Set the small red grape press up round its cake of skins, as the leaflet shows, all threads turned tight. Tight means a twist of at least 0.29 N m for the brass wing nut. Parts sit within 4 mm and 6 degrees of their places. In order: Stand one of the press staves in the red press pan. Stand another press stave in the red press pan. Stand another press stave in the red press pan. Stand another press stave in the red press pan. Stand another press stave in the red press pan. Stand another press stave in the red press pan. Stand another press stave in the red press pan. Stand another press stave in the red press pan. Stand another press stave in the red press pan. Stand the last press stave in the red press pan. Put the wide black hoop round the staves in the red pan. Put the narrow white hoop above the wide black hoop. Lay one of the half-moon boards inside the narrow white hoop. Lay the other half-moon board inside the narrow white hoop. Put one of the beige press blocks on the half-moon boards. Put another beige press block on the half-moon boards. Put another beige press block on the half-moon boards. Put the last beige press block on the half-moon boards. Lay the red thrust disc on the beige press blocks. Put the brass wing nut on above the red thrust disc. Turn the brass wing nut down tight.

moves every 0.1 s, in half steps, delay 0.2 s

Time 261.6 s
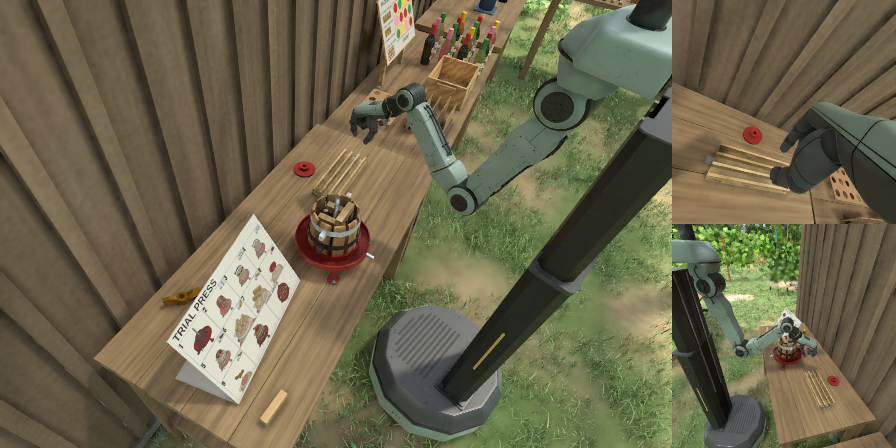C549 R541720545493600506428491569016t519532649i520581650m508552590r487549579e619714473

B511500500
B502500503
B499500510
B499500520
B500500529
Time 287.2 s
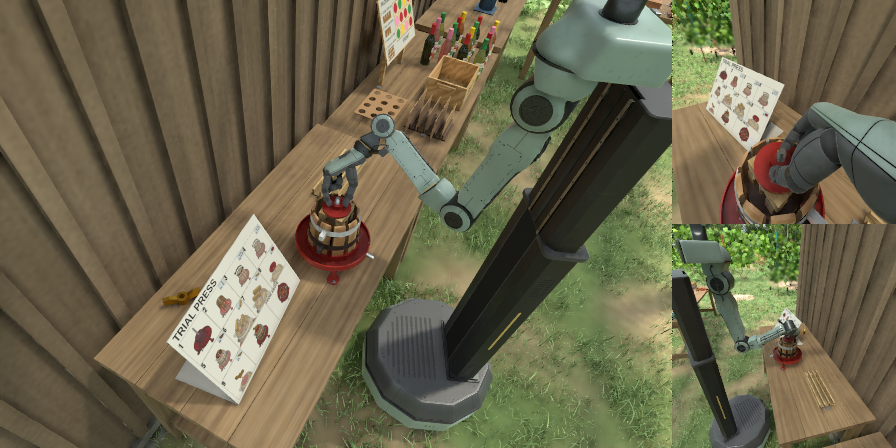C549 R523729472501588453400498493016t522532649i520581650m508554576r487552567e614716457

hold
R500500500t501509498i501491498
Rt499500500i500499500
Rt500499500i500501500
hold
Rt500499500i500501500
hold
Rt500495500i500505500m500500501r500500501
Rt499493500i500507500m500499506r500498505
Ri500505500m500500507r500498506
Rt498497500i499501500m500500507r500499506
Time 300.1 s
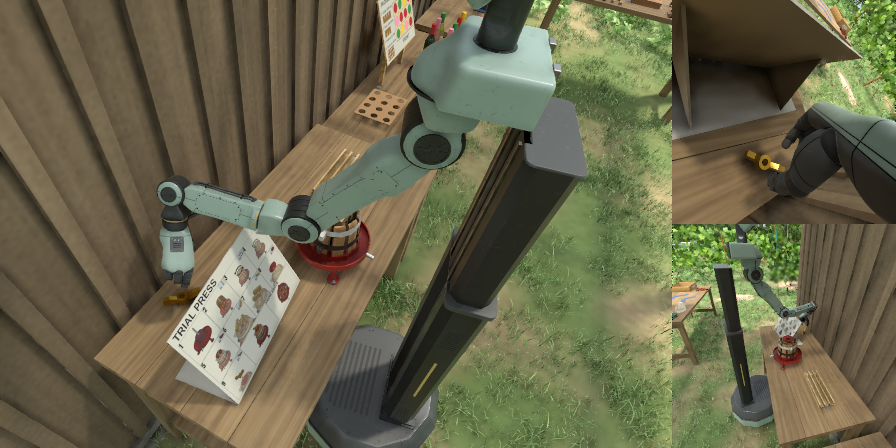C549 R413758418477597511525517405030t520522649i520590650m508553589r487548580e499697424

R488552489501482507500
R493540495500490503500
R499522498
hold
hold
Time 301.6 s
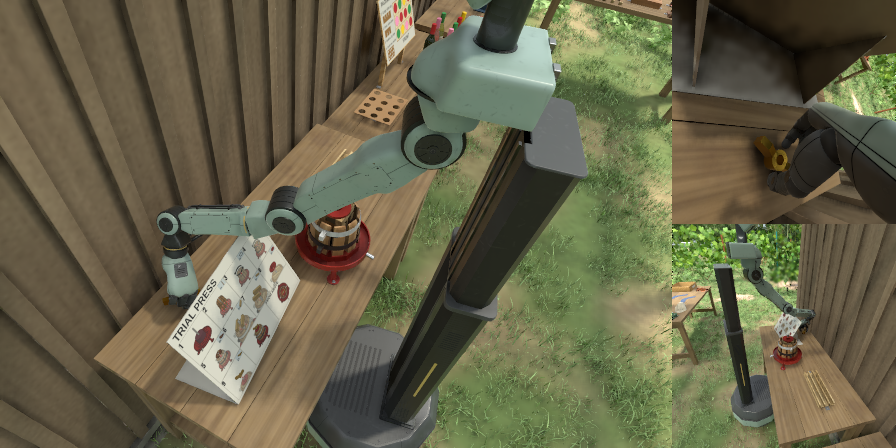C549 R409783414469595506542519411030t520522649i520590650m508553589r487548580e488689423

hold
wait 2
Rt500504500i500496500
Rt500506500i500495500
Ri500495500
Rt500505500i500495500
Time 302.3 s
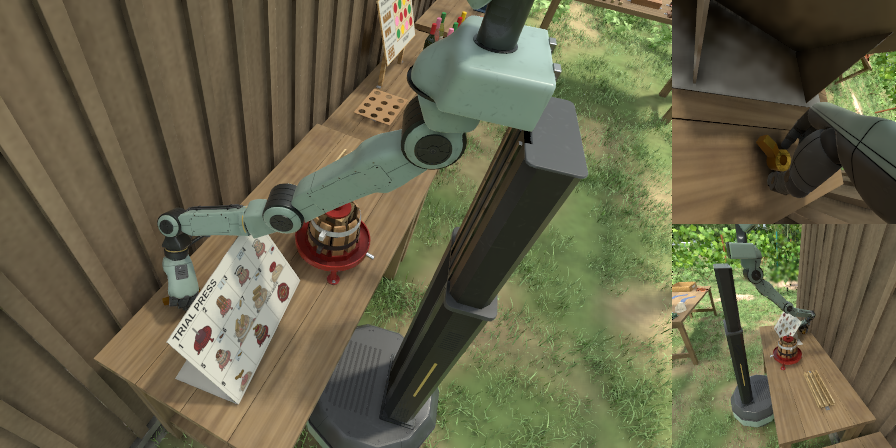C549 R409784414468595506542519411025t520525649i520587650m508553589r487548580e488688423

Rt499504500i500494500
Rt500504500i501494500
Rt500499500i501494500
Rt500504499i500496499
Rt501511497i501490497m500500497r500501497
Rt501519495i502485495m500500496r500500496
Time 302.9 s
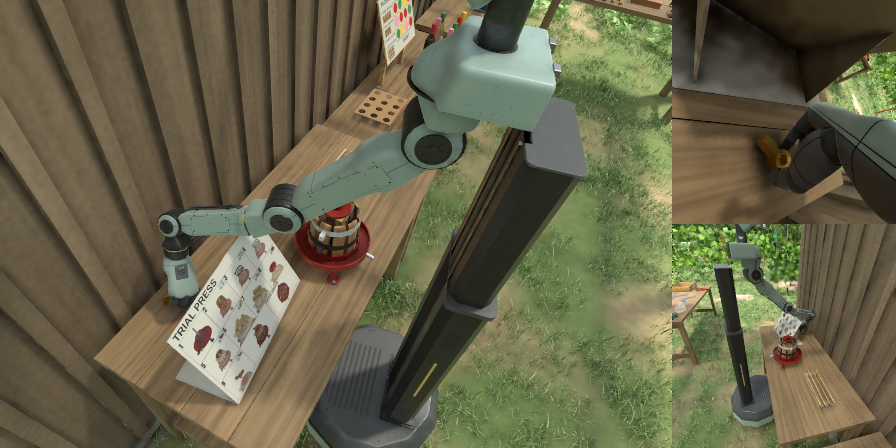C549 R409784414468595506542519411019t520528649i520580651m508553589r487548580e488688423

R500490500t502520495i503484495
R500470500i502483495m500500496r500500497
R500454500500502500500t501517496m500500496r500500497
R501446502i502482495m500500496r500500497
R503438503500506500500m500500496r500501497
R502430509500512500500m500500496r500501497
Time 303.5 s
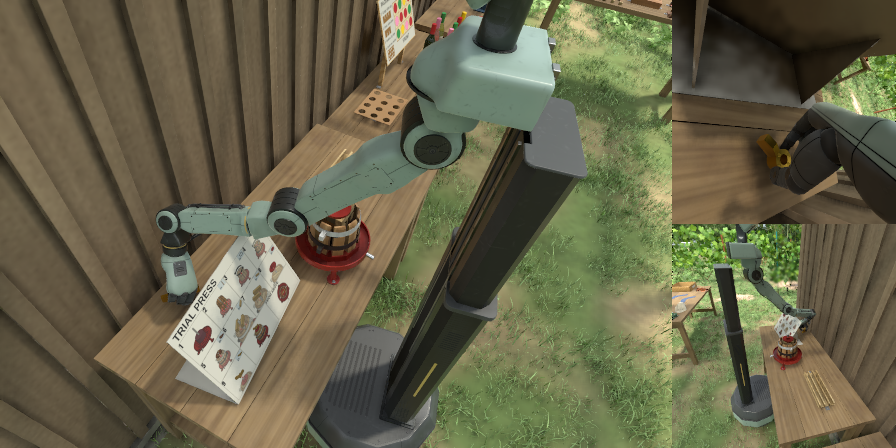C549 R409779414469595506541519411016t520532648i520580650m509553583r487549574e491691423

R503422516500518500500
R504416523499526498500m500500497r500501497
R505418527497532500500
R505424527497534500500m500501498r500501498
R505430527499534498500r500502498
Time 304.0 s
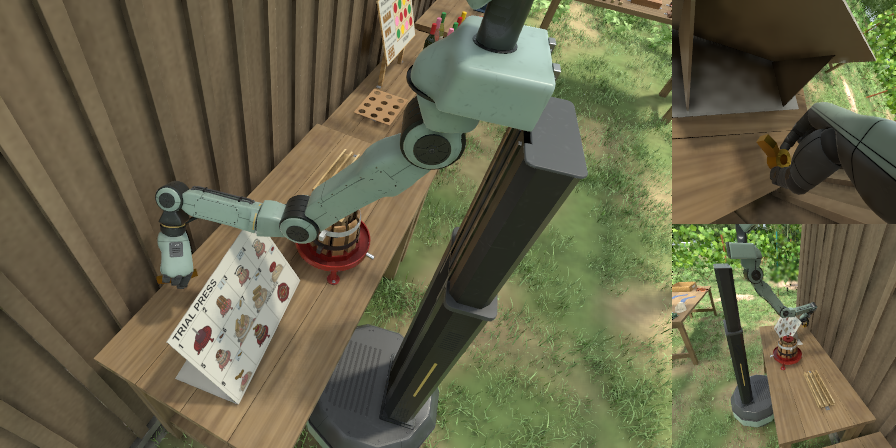C549 R410756418470595511525519405016t520532648i520580650m509553577r487550569e500698424

R503434526500534500500
R505434527500534500500
R505436527499534498500
R505436527499534498500
R503436529498534501500
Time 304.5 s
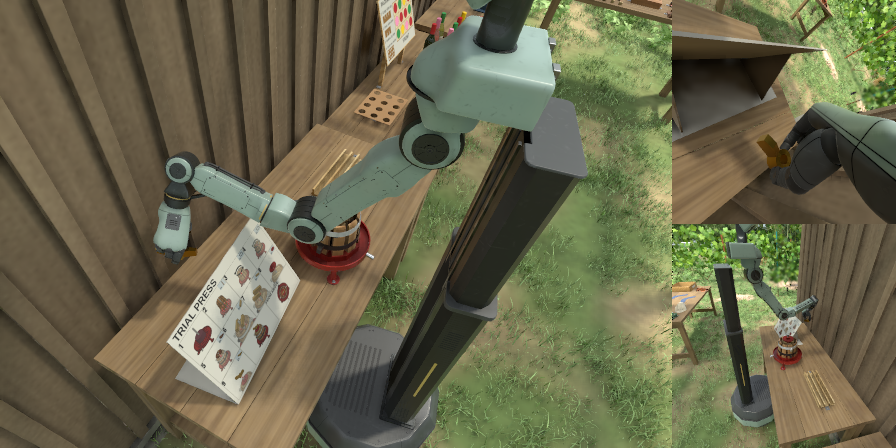C549 R411739426475595518495518402016t520532648i520580650m509554576r487552567e503700426

R503438529498534501500
R505438527500534500500
R503438526500532500500
R503442526500530500500
R502452522500526500500
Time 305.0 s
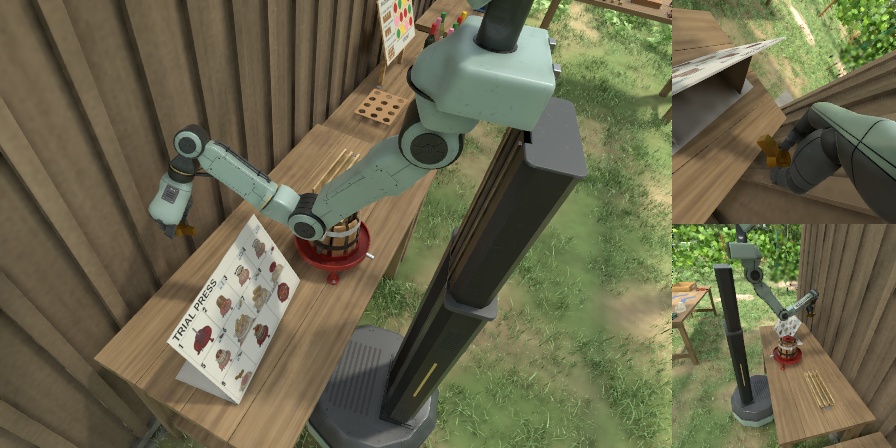C549 R412721434482595524463516409016t520532648i520580650m509554576r487552567e503700428

R503464516500518500500
R502478509500510500500
hold
hold
R502498499500500500500
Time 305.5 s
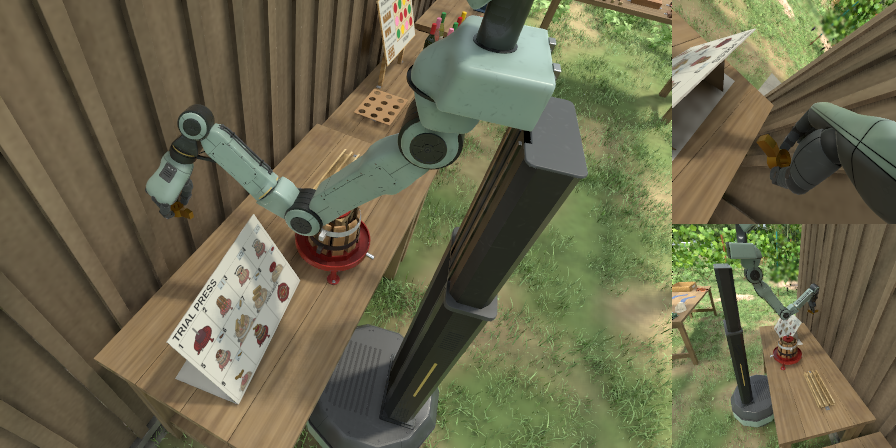C549 R413710439487595527445516418016t520532648i520580650m509554576r487552567e501698430

hold
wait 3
B500500497
B498500489
B496500478
R503496503 B494500467
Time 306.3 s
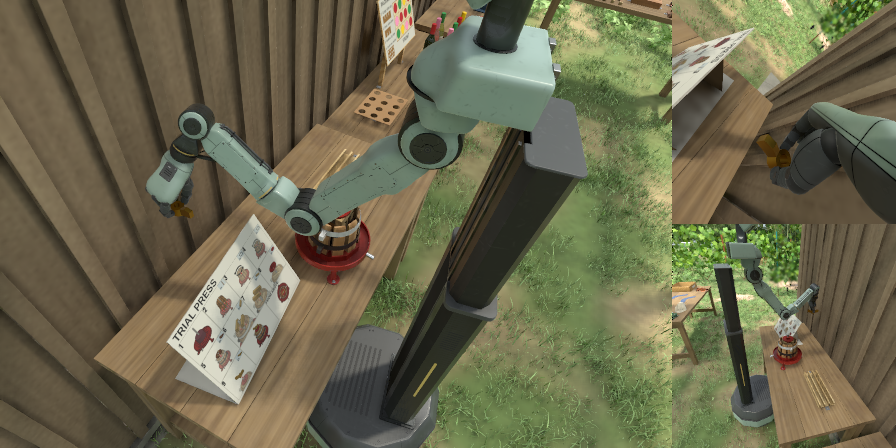C549 R414710440487595527444516419016t520532648i520580650m509554576r487552567e501698430

B493500458
R503498503 B491500451
B490500445
B490501441
R503496500 B489501440
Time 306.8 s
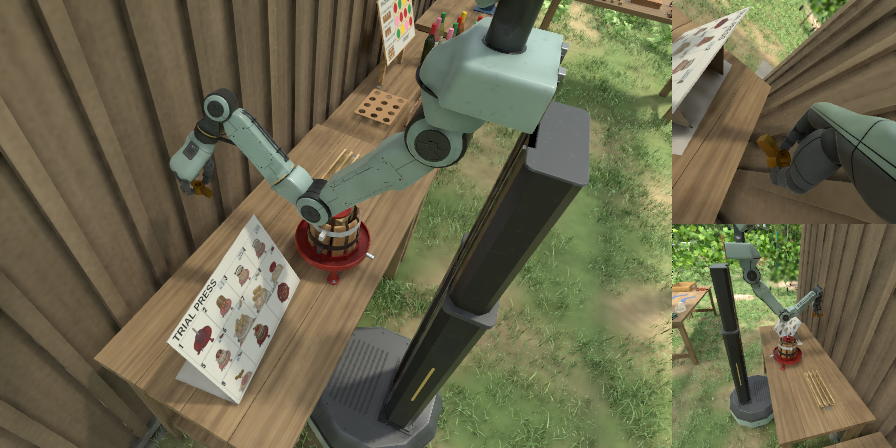C549 R424710464492595529432516428016t520532648i520580650m509554576r487552567e508698439

B489501441
B490501444
B491501449
B492500456
B494500464
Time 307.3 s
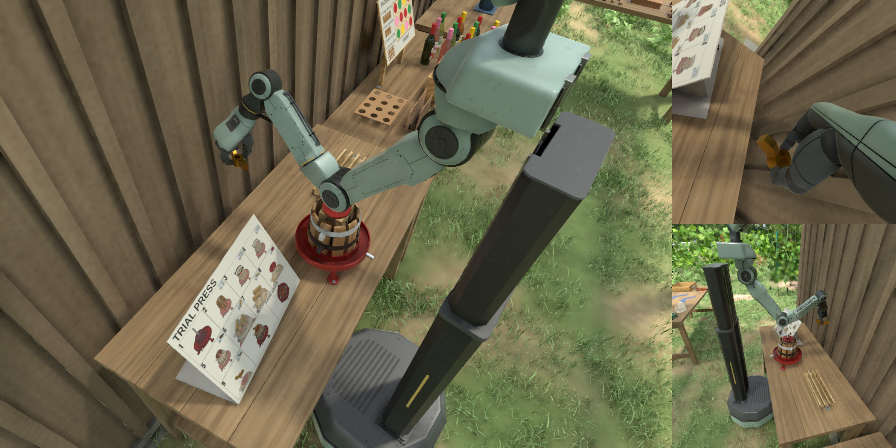C549 R447710495498595530418515446016t520532648i520580650m509554576r487552567e523698452

R497498496 B495500473
B497500484
R497498497 B498500495
B494500499
B484500499
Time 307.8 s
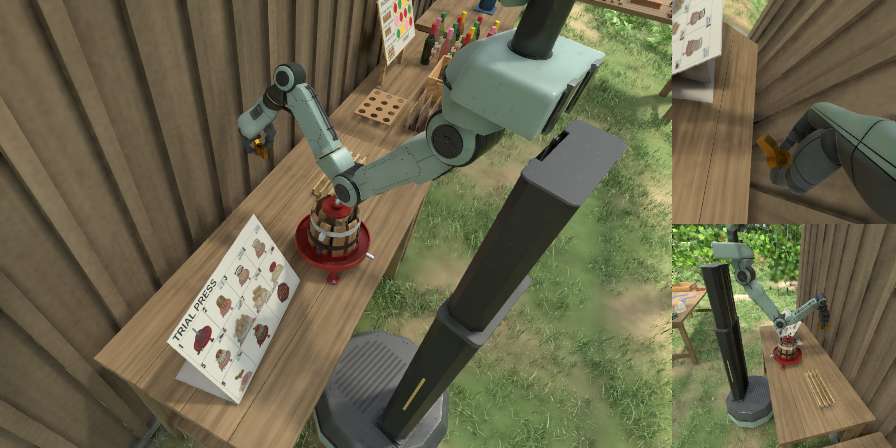C549 R460710507501595530412515455016t520532648i520580650m509554576r487552567e532698458

R503496497 B474500497
B465500496
B457500495
B450500494
B446501493
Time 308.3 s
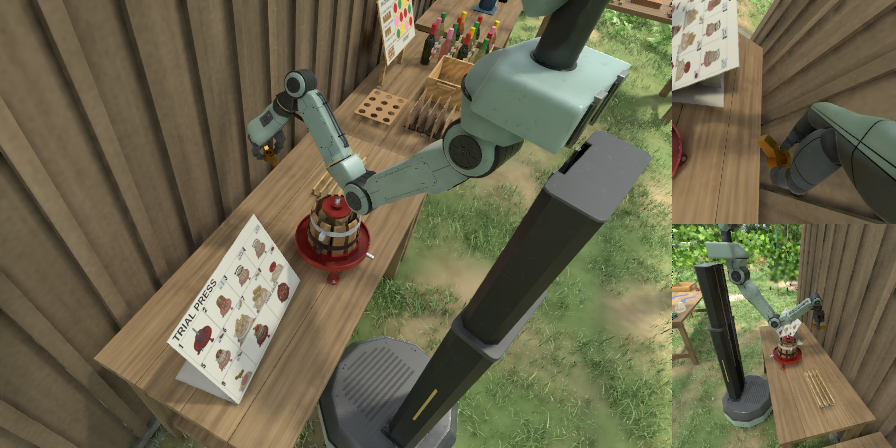C549 R472710498502595530412516456016t520532648i520580650m509554576r487552567e544698447

B444501493
B443500494
B443500495
B445501493
B450501493
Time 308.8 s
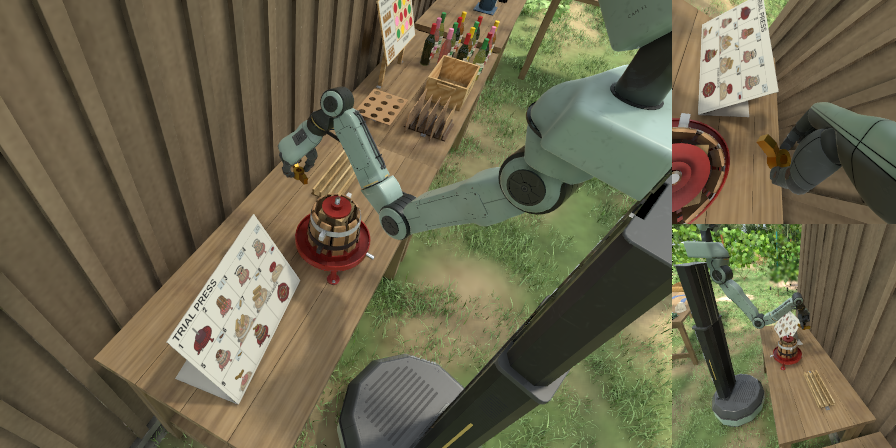C549 R497710478503595530411516458016t520532648i520580650m509554576r487552567e568698426

B456500496
B463500497
B472500496
B481500497
B491500499
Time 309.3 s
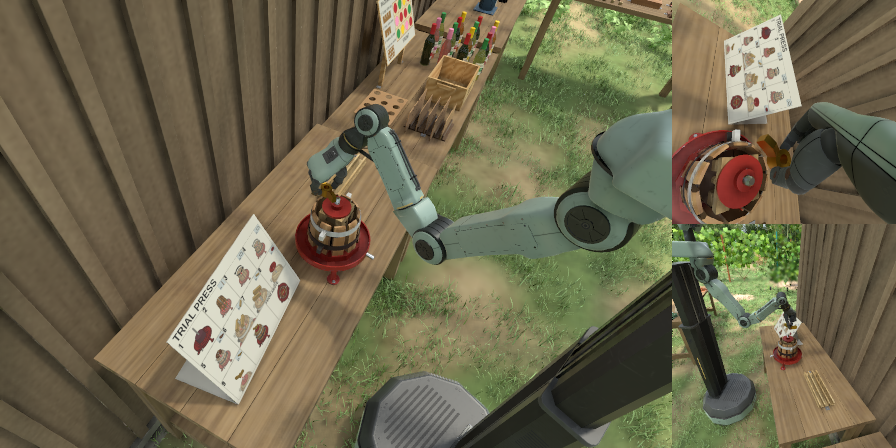C549 R514710465503595530410516460016t520532648i520580650m509554576r487552567e583698412

hold
hold
R503500509500510500500 B500500500
R513498513500520500500
R520500517499528502500
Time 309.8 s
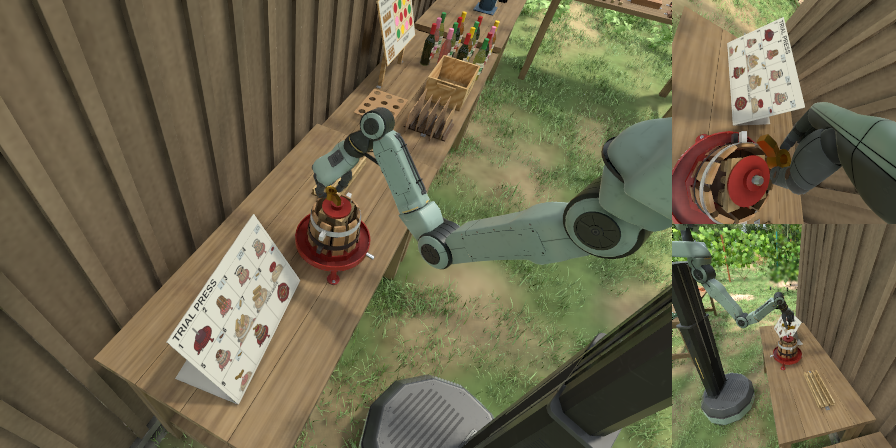C549 R517710463504595530409516461016t520532648i520580650m509554576r487552567e587698409

R520502523499534502500
R517508525500532500500
R512512521500526500500
R509520511502516501500
R506524502502508501500
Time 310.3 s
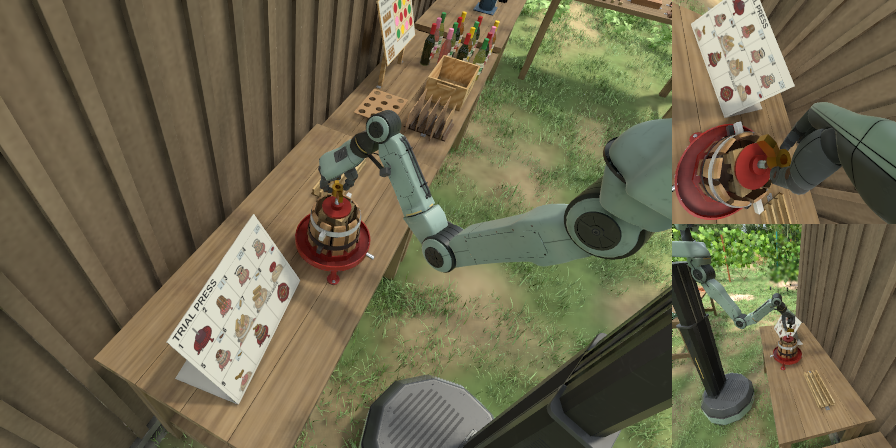C549 R522712469511596527402515487016t520532648i520580650m509554576r487552567e589699408

R503516499
R500504500500500500500
hold
hold
hold
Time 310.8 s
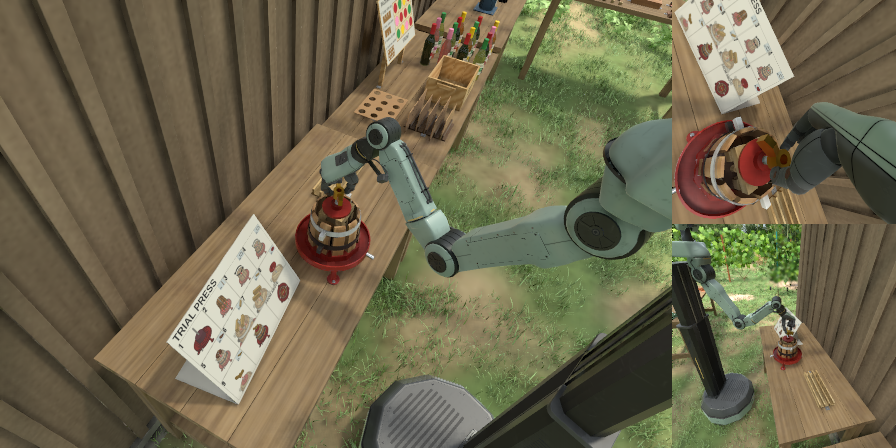C549 R523716470512596526401515493016t520532648i520580650m509554576r487552567e591701406

hold
hold
hold
R501496498
hold
hold
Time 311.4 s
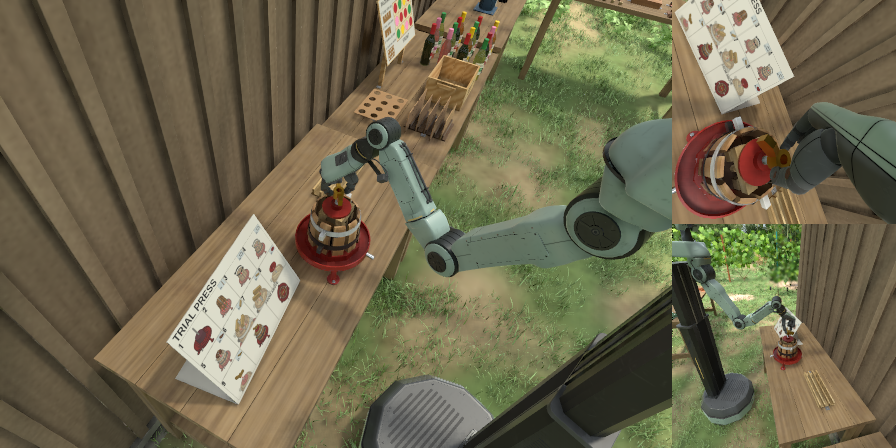C549 R522716470512596527401515493016t520532648i520580650m509554576r487552567e591701406

hold
R500500500
R500504500501502498500
R500506500t503517496
R501506498503502499500
R501508498
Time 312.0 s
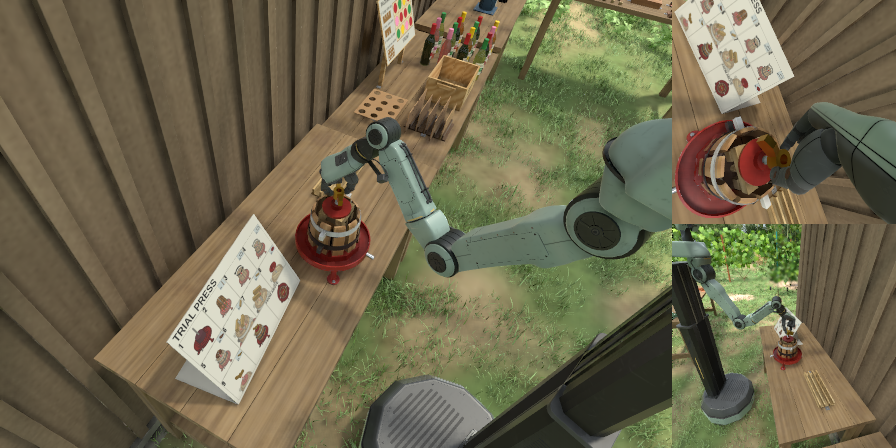C549 R523716470513596527401515494016t520532648i520580650m509554576r487552567e591701406

R501510498500500500500
R500508500
R502508501t500516496
R502510501
R500498500
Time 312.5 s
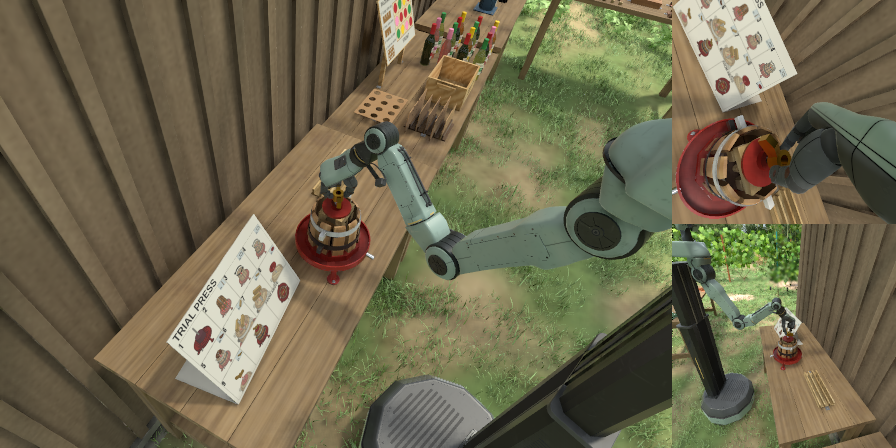C549 R522719470514595527401516494015t522532648i520579650m509554576r487552567e592702404

hold
hold
hold
hold
hold
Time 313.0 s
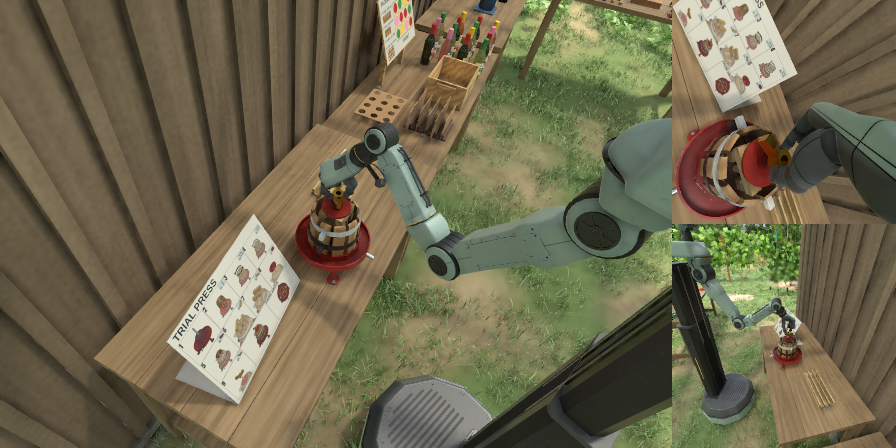C549 R522719470513595527401515494015t521532648i520579650m509554576r487552567e592702404

R499498502500516500500
R499498502500530500500
R499498502500536500500
R499500502500538500500t499516496i503482495
R499500502500538500500
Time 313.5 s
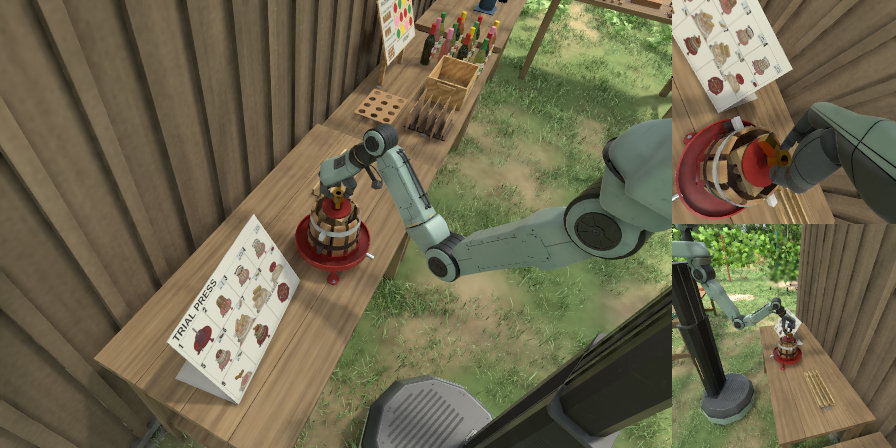C549 R522719470516595525401515506015t521533648i520579650m509554576r487552567e591703403

R499498502501538498500
R499498502501536498500
R501500503501534498500
R501498503500528500500
R501498503500522500500
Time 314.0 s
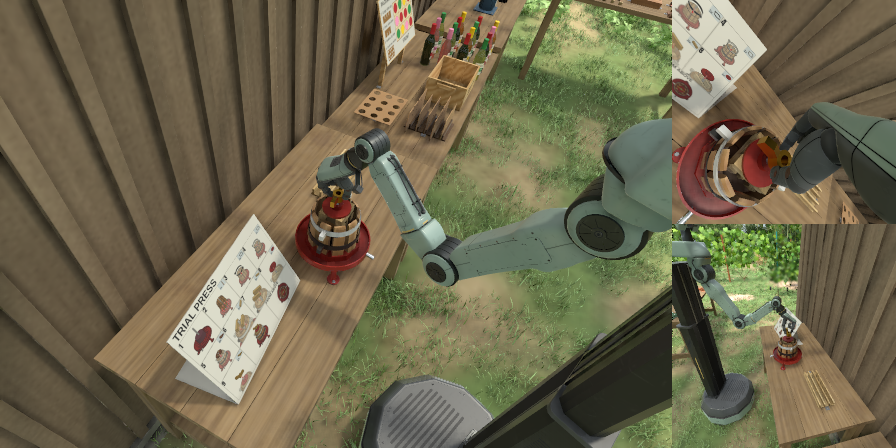C549 R522719470524595517410515540015t520532648i521579650m509554576r487552567e589703400

R504500501501512498500
hold
hold
R502498501500500500500
hold
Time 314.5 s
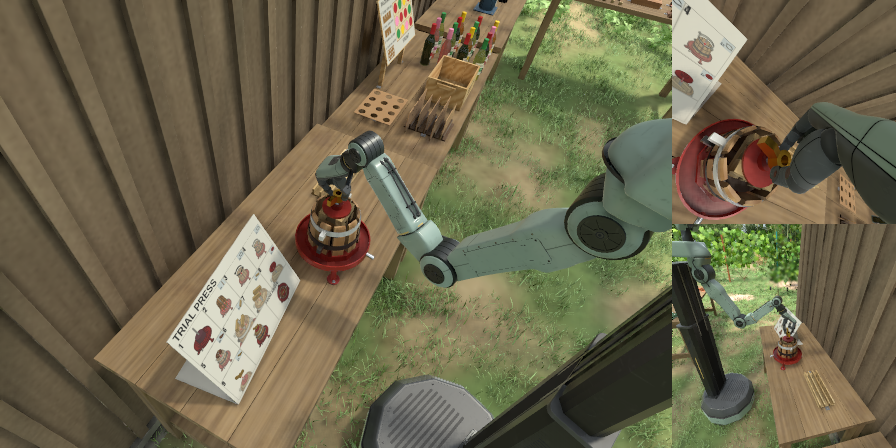C549 R522719470527595513418515555015t520532648i521579650m509554576r487552567e588703399

Rt501517496
hold
R500498500500500500500
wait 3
R500498500500500500500
hold
Rt502518495
hold
R500500500t502514496i502487496
Rt501505499i501495499
Rt500499500i500501500
hold
Ri500501500
Rt500499500i500501500
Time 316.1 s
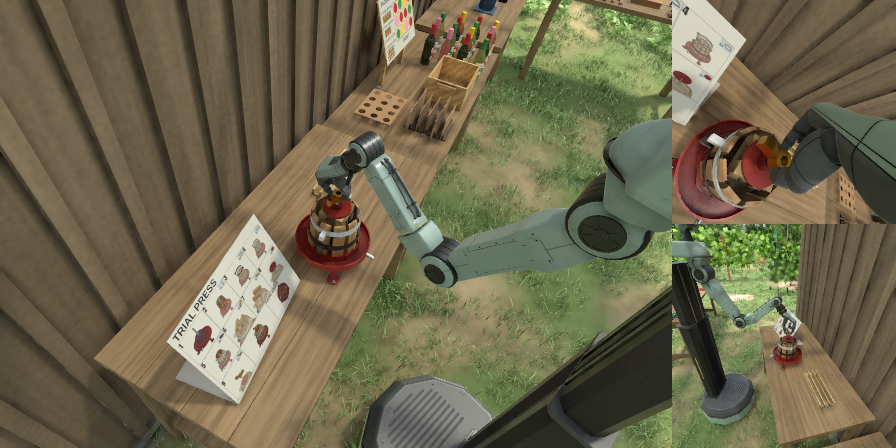C549 R522719470526596514418514556018t520530649i521580650m509554576r487552567e588703399

Rt500498500i500502500
Rt500494500i499507500m500499503r500499503
Rm500499508r500498506
Ri499505500m500498509r500499506
Rt500499500i499502500m499499508r500499506
Rm499500506r500499506
Rr500498505
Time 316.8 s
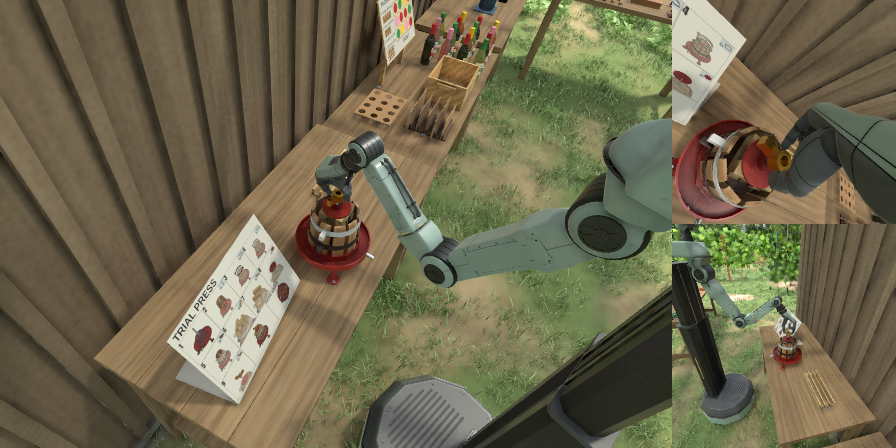C549 R522719470526596514418515556026t519524649i520587650m509552584r487551573e588703399

Rr500499504
R502498501r500499502
R504482499499500497500m500500501
R508464501
R512462502500498506500
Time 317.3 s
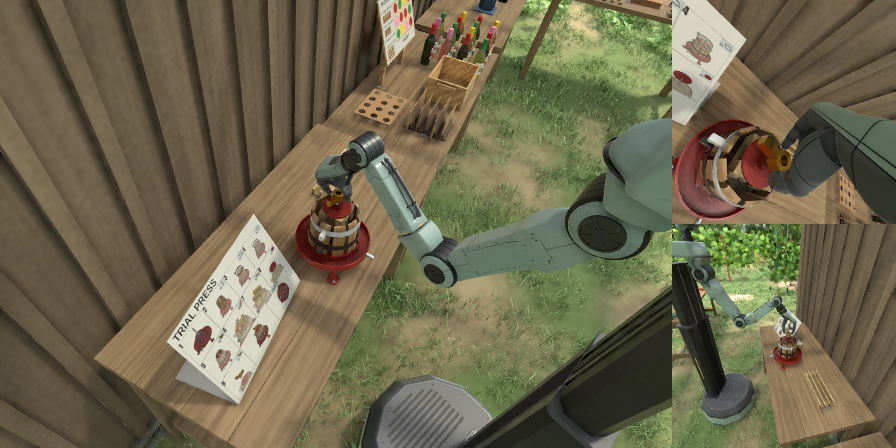C549 R522718470527595513418516556027t519524649i520588650m508552589r487548580e587702400

R515470501501498517500
R520474503500498525500
R524472504501498530500
R527476503502498532500
R528478503501498534500
